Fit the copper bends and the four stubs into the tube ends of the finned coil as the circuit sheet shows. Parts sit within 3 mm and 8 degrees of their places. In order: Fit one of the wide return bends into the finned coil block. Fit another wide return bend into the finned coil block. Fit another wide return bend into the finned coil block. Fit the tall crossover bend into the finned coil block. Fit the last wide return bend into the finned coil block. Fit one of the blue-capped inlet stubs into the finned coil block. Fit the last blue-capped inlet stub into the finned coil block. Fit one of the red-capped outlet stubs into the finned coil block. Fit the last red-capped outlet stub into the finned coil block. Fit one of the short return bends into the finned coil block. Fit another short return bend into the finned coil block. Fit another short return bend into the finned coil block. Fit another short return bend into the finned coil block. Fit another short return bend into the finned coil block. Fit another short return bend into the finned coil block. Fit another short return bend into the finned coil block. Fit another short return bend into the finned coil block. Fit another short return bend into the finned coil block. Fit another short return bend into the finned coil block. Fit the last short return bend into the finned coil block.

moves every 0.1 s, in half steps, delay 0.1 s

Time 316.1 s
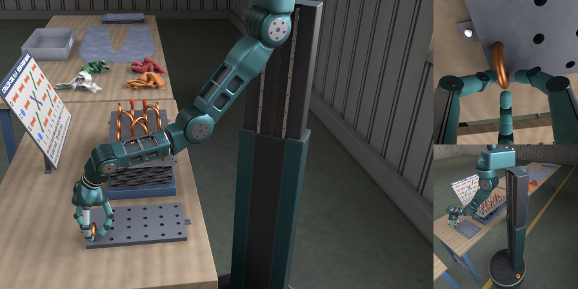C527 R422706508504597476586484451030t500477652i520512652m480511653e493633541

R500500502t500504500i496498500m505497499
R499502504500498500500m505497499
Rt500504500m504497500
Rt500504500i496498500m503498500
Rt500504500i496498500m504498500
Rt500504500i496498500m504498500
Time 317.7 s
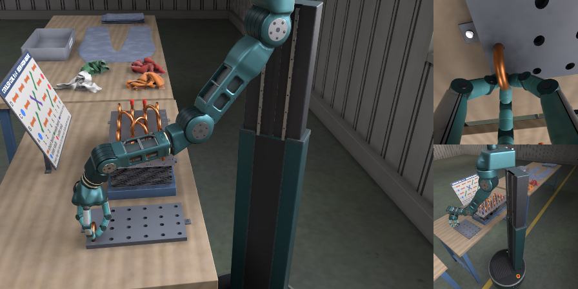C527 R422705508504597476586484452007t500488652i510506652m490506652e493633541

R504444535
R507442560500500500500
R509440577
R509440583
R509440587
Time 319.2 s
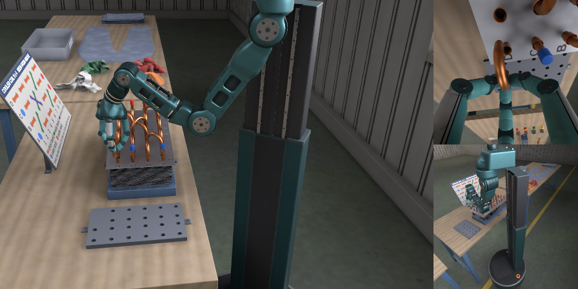C527 R427667569504597476586485452007t500488652i510506652m490505652e498640568

R503508531
R503506515
R501502504
hold
hold
R500506500504500501500
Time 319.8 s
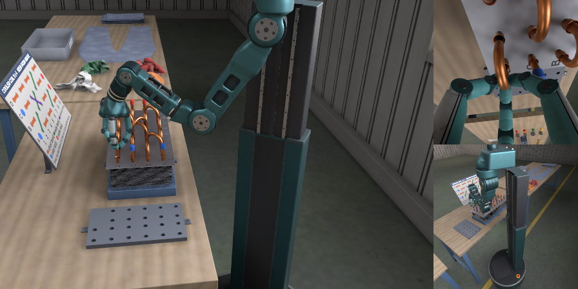C527 R428669575504597476586485452007t500488652i510506652m490505652e499641571

R500512500508502503500
R500518498
R500522498502500500500
R500524500
R500522500
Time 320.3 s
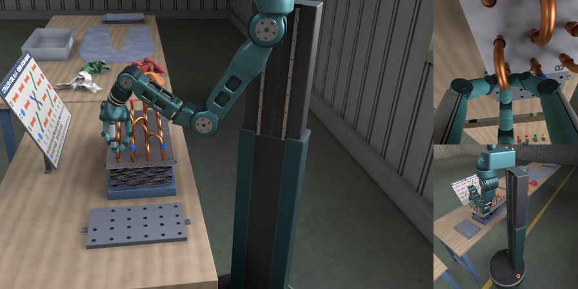C527 R428672575502598480586488451007t500488652i510506652m490505652e501642570

R500512500
hold
hold
hold
Rt500505498i494496497m506496497
Rt500499500i499500500m501500500
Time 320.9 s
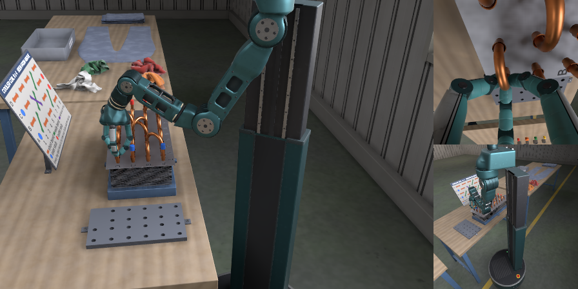C527 R428675575502598480586488451007t500488652i511506652m490506652e502642570

Ri501500500m499500500
Rt500498500i501501500m499501500
Rt500498500i502501500m498501500
Rt500497500i502501500m498501500
Rt500492500i507504500m492505500
hold
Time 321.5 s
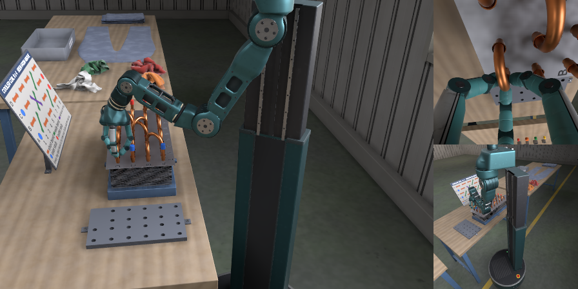C527 R428675575503598480586487451013t500484652i513507652m488507652e502642570

hold
R500498500i503502500
R498488502
R495468503
R494446509498500500500t500499500
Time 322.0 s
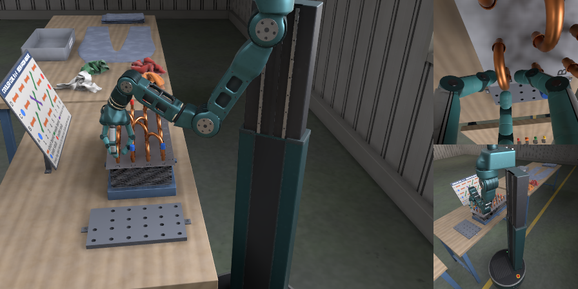C527 R428674575503598480586487451029t500477652i520511652m480511652e501642570

R494428521
R496420534496500499500
R496418542
R498422544496500499500
R497430540494500499500
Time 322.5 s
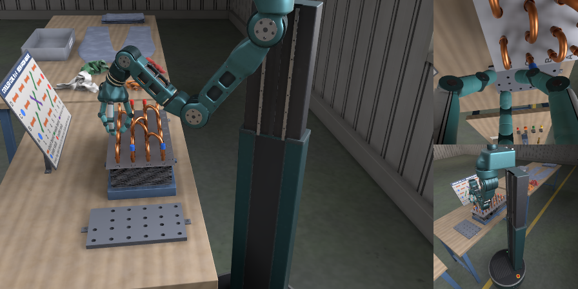C527 R426658580502597477586487451030t500477652i520512652m480511652e492636575

R498440536
R499450530498500500500
R500460522498500500500
R499470516498500500500
R500482512
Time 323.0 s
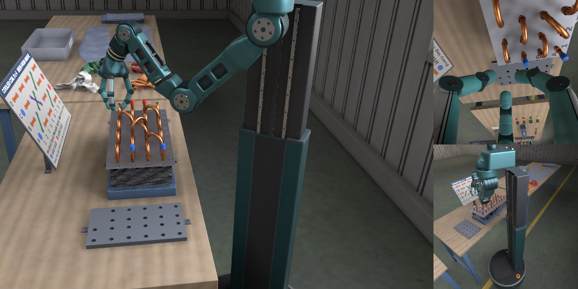C527 R426640591503597474586485451030t500476652i520512652m480511652e484628583

R499492504
hold
hold
hold
hold
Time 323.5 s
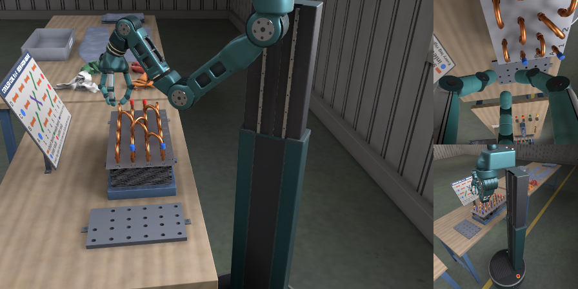C527 R426637592503596474586484452030t500476652i520512652m480511652e483626584

hold
hold
hold
hold
hold
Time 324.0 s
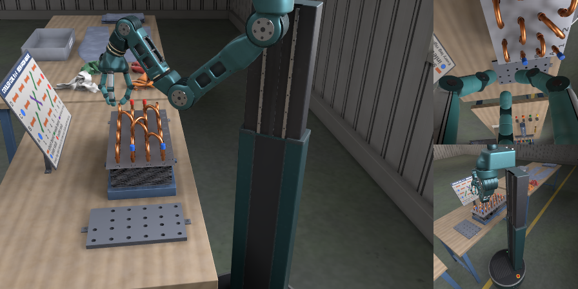C527 R426637592503596474586484452030t500476652i520512652m480511652e483626584

done
